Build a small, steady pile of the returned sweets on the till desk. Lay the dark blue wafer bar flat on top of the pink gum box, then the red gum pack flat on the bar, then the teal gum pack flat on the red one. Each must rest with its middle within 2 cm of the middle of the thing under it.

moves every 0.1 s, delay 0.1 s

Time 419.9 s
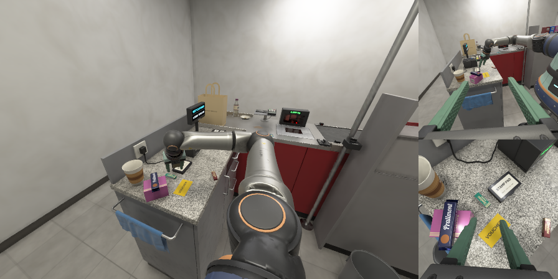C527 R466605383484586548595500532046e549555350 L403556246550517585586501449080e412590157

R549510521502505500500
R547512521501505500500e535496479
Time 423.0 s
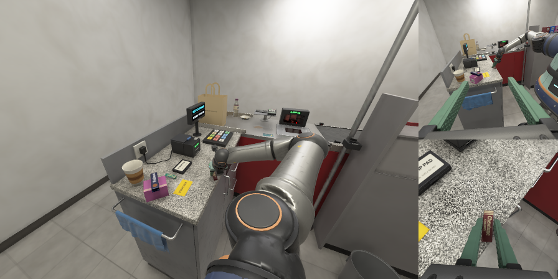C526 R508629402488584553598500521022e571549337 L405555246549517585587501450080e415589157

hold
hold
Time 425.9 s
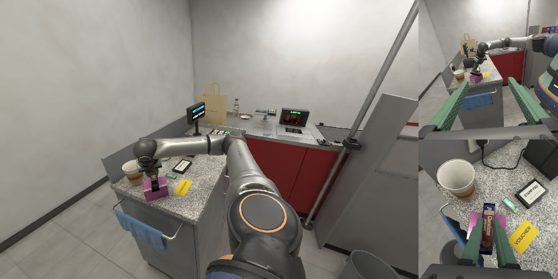C527 R438605372478584550592500540021e521559356 L403556246550517585586501449080e412590157

R500505501
R500505500
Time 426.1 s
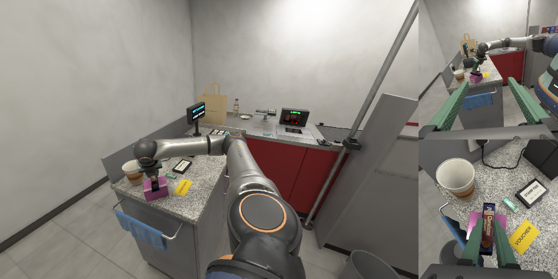C526 R439605373477584550591500541021e522558357 L405555246549517585587501450080e415589157

R500505500500501500500
R500504500
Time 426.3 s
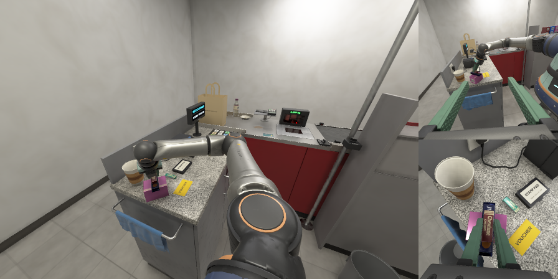C527 R438607373478584550592500539021e521560356 L403556246550517585586501449080e412590157

R500504500
R500503500
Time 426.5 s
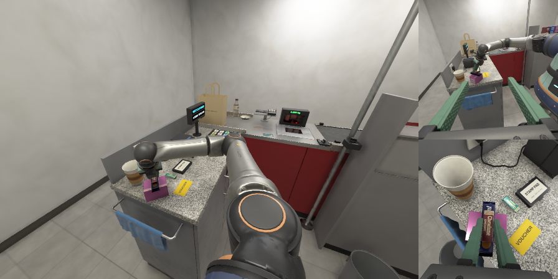C527 R438608373479584551592500539021e521560356 L403556246550517585586501449080e412590157

R500502500
R500500500
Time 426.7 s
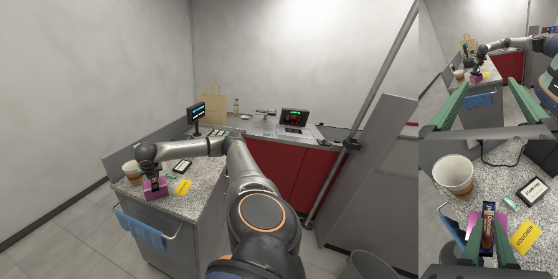C526 R439608373478584550592500540021e522559357 L405555246549517585587501450080e415589157

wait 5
R500500500500500500525
hold
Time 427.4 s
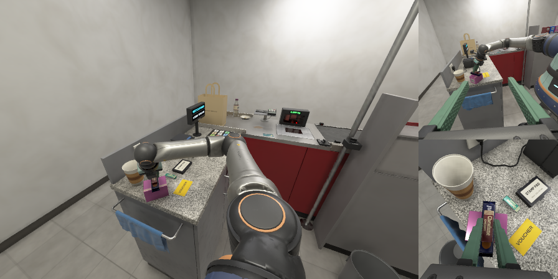C526 R439608373478584550592500540021e522559357 L405555246549517585587501450080e415589157

hold
hold
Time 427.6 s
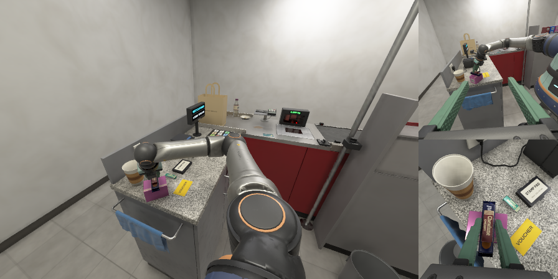C526 R439608373478584550592500540036e522559357 L405555246549517585587501450080e415589157

hold
hold
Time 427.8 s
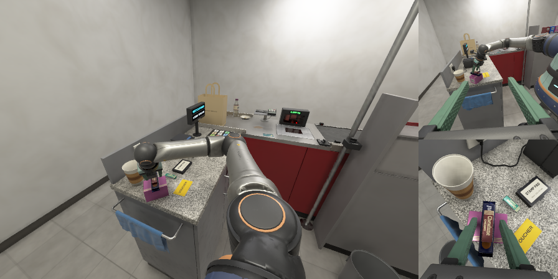C526 R439608373478584550592500540046e522559357 L405555246549517585587501450080e415589157

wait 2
R500490500
R501480502500499500500
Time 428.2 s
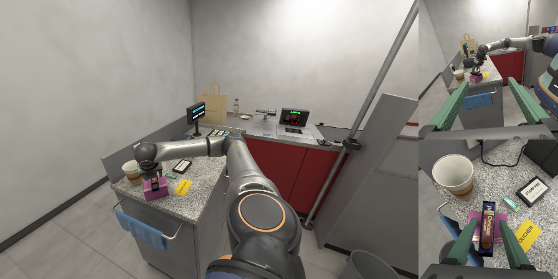C526 R439607373478584550592500540046e522559357 L405555246549517585587501450080e415589157

R503474507500495500500
R506474514500490500500
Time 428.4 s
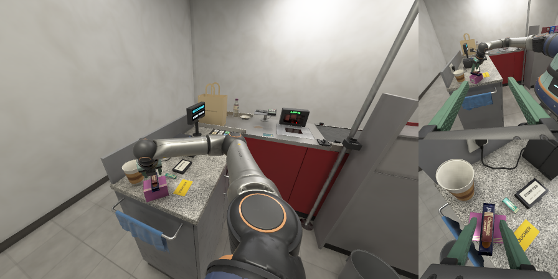C527 R438603373478584550591500540046e522558356 L403556246550517585586501449080e412590157

R508482521500486500500
R509494526500483500494
